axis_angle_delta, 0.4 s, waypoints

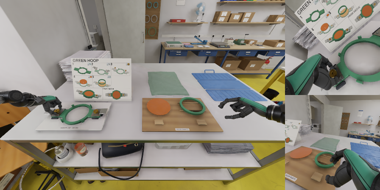R 432 -413 121, 21 58 -79, 97 0 26, 44, tips 15 17 124, 24 76 125, 6 76 125, -10 41 66, -21 39 60. L 507 515 47, 1 0 -100, -100 9 -1, 14, tips 15 -28 124, 16 -68 125, 7 -44 70, -10 -42 62, -21 -41 56. Base. Head 0 38. Camera 88 0 497, 79 0 -62, 0 -100 0

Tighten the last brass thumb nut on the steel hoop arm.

right position: 0.0 0.0 0.0; thumb: -0.1 0.0 0.0; index: 0.0 0.1 0.0; middle: 0.0 0.0 0.0; ring: 0.0 0.0 -0.1; little: 0.0 0.0 -0.1
left position: 0.0 0.0 0.0; gripper: 0.0; thumb: -0.3 -2.0 -0.5; index: 0.3 2.1 -0.6; middle: 0.0 0.0 0.0; ring: 0.0 0.0 -0.1; little: 0.0 0.0 0.0
base: 0.0 0.0 0.0
